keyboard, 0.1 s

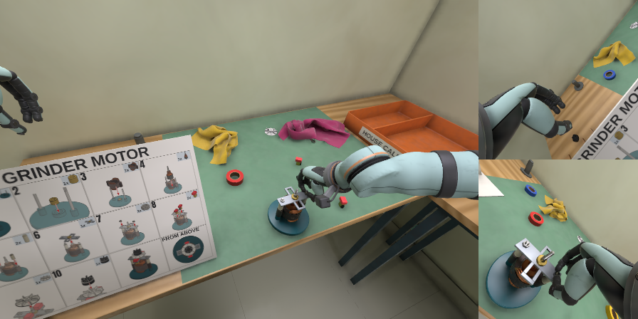R 181 419 319, 0 100 0, -33 0 94, 1, tips 11 28 90, 16 47 91, 5 37 53. L -344 183 279, 0 100 0, 22 0 -98, 23, tips 13 -22 104, 20 -57 105, 5 -57 106. Base. Camera 510, 1 68 73, 100 -2 0

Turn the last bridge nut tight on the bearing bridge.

R> z4 thumb 0 -2 0 index 0 1 0 L> x1
